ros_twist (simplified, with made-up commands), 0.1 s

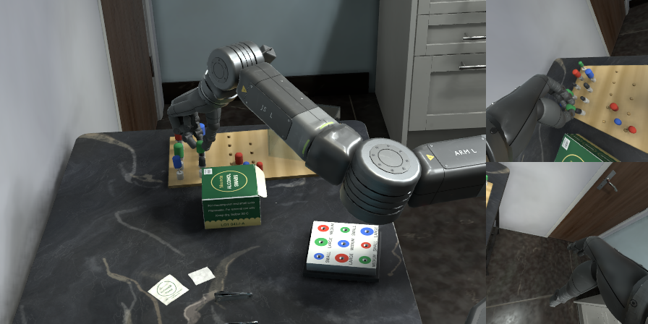R 565 -148 236, 0 0 -100, 100 0 0, 96, tips 15 -12 123, 21 106 124, 4 106 125, -13 107 122, -28 104 102. L 714 354 85, 4 -1 -100, -98 21 -4, 6, tips 15 -35 124, 24 -55 126, 6 -57 125, -10 -43 56, -22 -42 51. Camera 63 1330 796, 42 -73 -55, -88 -47 -5

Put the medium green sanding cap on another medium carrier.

right_twist: {linear: {x: 0.000, y: 0.000, z: 0.000}, angular: {x: 0.00, y: 0.00, z: 0.00}}
right_gripper: {position: 0.096}
right_thumb: {thumb_x: 0.000, thumb_y: 0.000, thumb_z: 0.000}
right_index: {index_x: 0.000, index_y: 0.000, index_z: 0.000}
right_middle: {middle_x: 0.000, middle_y: 0.000, middle_z: 0.000}
right_ring: {ring_x: 0.000, ring_y: 0.000, ring_z: 0.000}
right_little: {little_x: 0.000, little_y: 0.000, little_z: 0.000}
left_twist: {linear: {x: -0.001, y: 0.000, z: -0.018}, angular: {x: 0.00, y: 0.00, z: 0.00}}
left_gripper: {position: 0.000}
left_thumb: {thumb_x: 0.000, thumb_y: 0.000, thumb_z: 0.000}
left_index: {index_x: 0.000, index_y: 0.000, index_z: 0.000}
left_middle: {middle_x: 0.000, middle_y: 0.000, middle_z: 0.000}
left_ring: {ring_x: 0.000, ring_y: 0.000, ring_z: 0.000}
left_little: {little_x: 0.000, little_y: 0.000, little_z: 0.000}
